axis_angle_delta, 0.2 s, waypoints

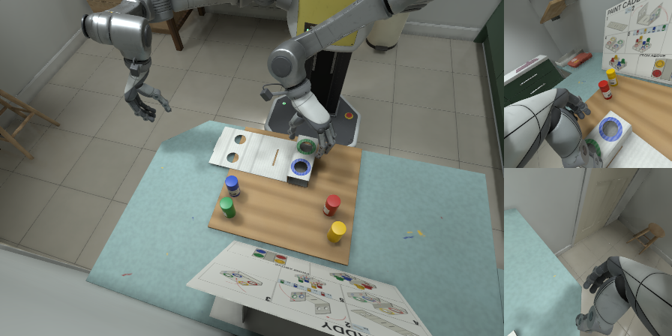R 652 -407 917, -2 42 -91, 32 -86 -41, 47, tips 13 18 134, 24 81 135, 6 81 135, -11 81 131. L 622 38 883, 15 -7 -99, -31 -95 2, 77, tips 11 -4 134, 25 -98 136, 7 -98 135, -11 -99 132. Base. Camera 1075 78 1524, -45 -22 -86, -32 95 -7

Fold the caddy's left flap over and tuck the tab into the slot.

right position: -0.1 -3.8 0.6; rotation: -0.35 0.49 -0.80 7.5; gripper: 4.0; thumb: 0.1 0.4 0.0; index: 0.0 -0.4 0.0; middle: 0.0 -0.4 0.0; ring: 0.0 -0.4 0.0
left position: 0.0 0.1 0.4; rotation: -0.37 -0.34 -0.87 9.8; gripper: 8.3; thumb: -0.1 0.3 0.0; index: 0.0 -0.3 0.0; middle: 0.0 -0.2 0.0; ring: 0.0 -0.2 0.0
